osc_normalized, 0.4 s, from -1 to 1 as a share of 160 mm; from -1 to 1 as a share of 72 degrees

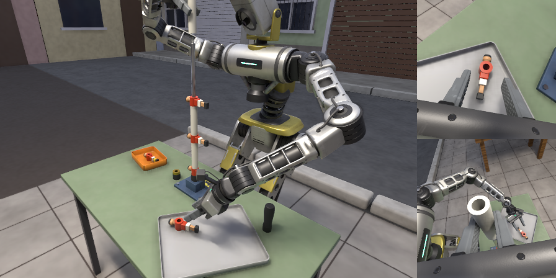R 358 -37 1261, -1 82 -57, 100 1 0, 23. L 516 129 705, 30 -64 -71, -90 -43 0, 51. Base. Camera 913 600 1224, -64 -65 -41, -71 70 1

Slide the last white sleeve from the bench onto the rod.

[0.003, 0.002, -0.062, 0.000, 0.000, 0.000, 0.68, 0.021, -0.038, -0.087, 0.000, 0.000, 0.000, 0.08, 0.000, 0.000, 0.000]
